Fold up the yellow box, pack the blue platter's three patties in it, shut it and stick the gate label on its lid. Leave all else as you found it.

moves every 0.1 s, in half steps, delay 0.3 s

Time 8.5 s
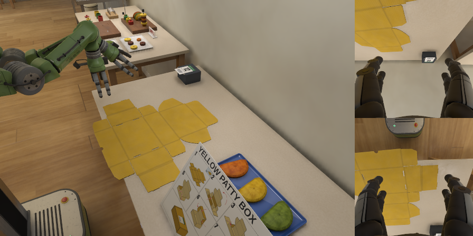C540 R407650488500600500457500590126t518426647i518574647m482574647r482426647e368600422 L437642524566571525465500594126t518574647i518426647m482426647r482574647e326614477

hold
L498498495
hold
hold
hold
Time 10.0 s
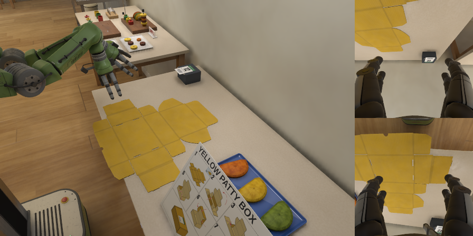C540 R422650482516599497449511585126t518426647i518574647m482574647r482426647e369602420 L437641523566571525465500594126t518574647i518426647m482426647r482574647e326614477

R640458416462466449500e510506474 Le504502502
R638444410454462447500e513506473
R638428406443460447500e513510468
R630416404433460446500e513514468
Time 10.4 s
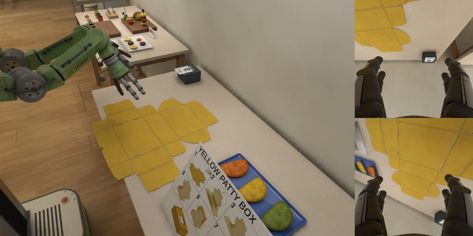C540 R449647469546588488441540570126t518426647i518574647m482574647r482426647e372604416 L437641523566571525465500594126t518574647i518426647m482426647r482574647e326614477

R617404407423460448500e512514466
R603396414412460452500e509512462
R587394424404462455500e507512461 Le502498501
R572398437395464459500
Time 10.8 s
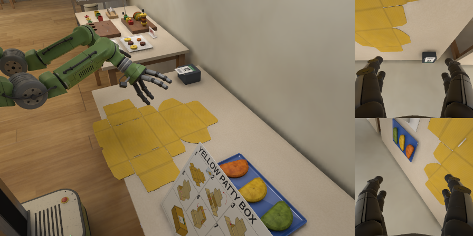C540 R480632449579558477449581528126t518426647i518574647m482574647r482426647e375605410 L437641523566571525465500594126t518574647i518426647m482426647r482574647e326614477

R556406451387468462500
R541420469377470466500
R526442488363474471500
R514466509351476474500
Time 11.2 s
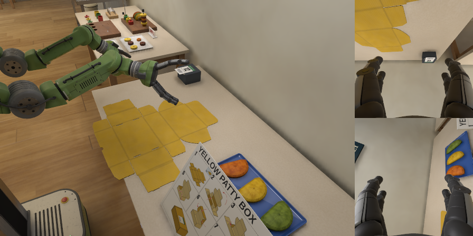C540 R500610433597513479478587456126t518426647i518574647m482574647r482426647e376608401 L437641523566571525465500594126t518574647i518426647m482426647r482574647e326614477

R505488527339480475500
R498510537334482472500e503512475
R495528542337480471500
R494538537350478471500
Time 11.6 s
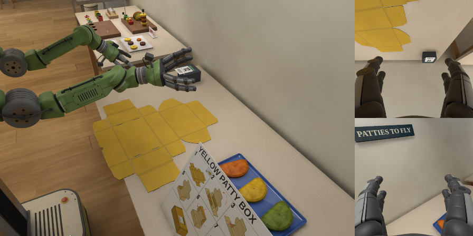C540 R507596431598482504506512401126t518426647i518574647m482574647r482426647e376610394 L437641523566571525465500594126t518574647i518426647m482426647r482574647e326614477

R493542528363474472500e514504485
R491550518375472474500e516496485
R488550506384470474500e518492486
R486558491391468477500e517494488
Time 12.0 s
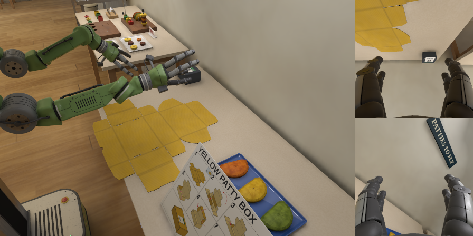C540 R507600439593485534509420441126t518426647i518574647m482574647r482426647e377611389 L437641523566571525465500594126t518574647i518426647m482426647r482574647e326615477

R484562477399468481500e517492488
R484562468406466484500e517490488
R482560458414466486500e517490488
R483558452421468489500
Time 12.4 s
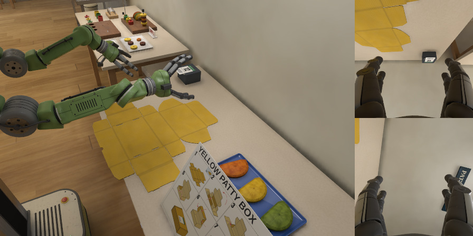C540 R505614442581514557491407536126t518426647i518574647m482574647r482426647e379611386 L437641523566571525465500594126t518574647i518426647m482426647r482574647e326615477

R482552449429468491500
R481546447436470494500
R479540450444474496500
R482532454453476497500
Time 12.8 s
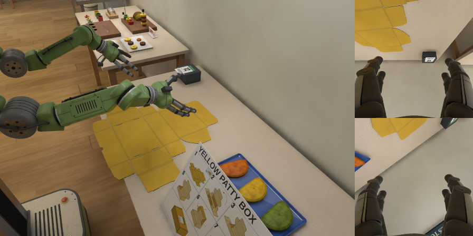C540 R501628434570543557467449579126t518426647i518574647m482574647r482426647e382610383 L437641523566571525465500594126t518574647i518426647m482426647r482574647e326614477

R484524459462480500500
R488518465471484502500 L497498501
R490512475478488500500
R492506485487492500500
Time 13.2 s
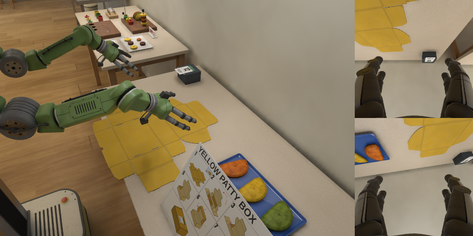C540 R498638423562562548448486584126t518426647i518574647m482574647r482426647e383609381 L437641523566571525465500594126t518574647i518426647m482426647r482574647e326614477

R494502493
R496500498497500501500
hold
hold
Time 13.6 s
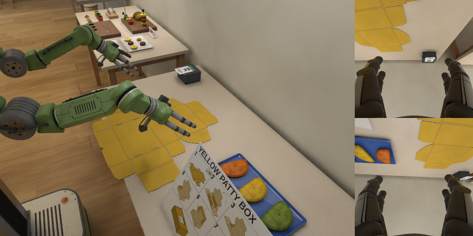C540 R496641417557570543440500580126t518426647i518574647m482574647r482426647e383608380 L437641523566571525465500594126t518574647i518426647m482426647r482574647e326614477

hold
hold
R498496499
R496496500
R496496500
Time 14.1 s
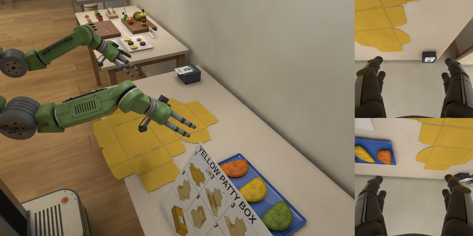C540 R495642417557571542440500580126t518426647i518574647m482574647r482426647e384608380 L437641523566571525465500594126t518574647i518426647m482426647r482574647e326614477

hold
hold
hold
R498502499e502504501 L498502499e504498502
R498512499e502514501 L498512499e504508502
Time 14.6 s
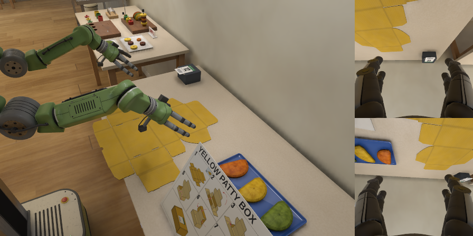C540 R495641417557571542440500580126t518426647i518574647m482574647r482426647e383608380 L437641523566571525465500594126t518574647i518426647m482426647r482574647e326614477

R498524499e502526501 L496526498e502522501
R497536501e502532501 L497538501e502532501
R497538501e502534501 L497540501e502534501
R497536501e502534501 L497536501e504534502
R498532499e502534501 L498532499e504534502
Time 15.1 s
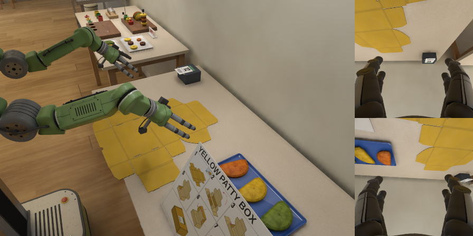C540 R495644417557571542440500580126t518426647i518574647m482574647r482426647e384611380 L437644523566571525465500594126t518574647i518426647m482426647r482574647e326617477

R496530498e502532501 L498530499e504534502
R496530498e502532501 L496530498e504532502
R497534501e502532501 L496532498e504532502
R497530501e504532502 L497532501e504532502
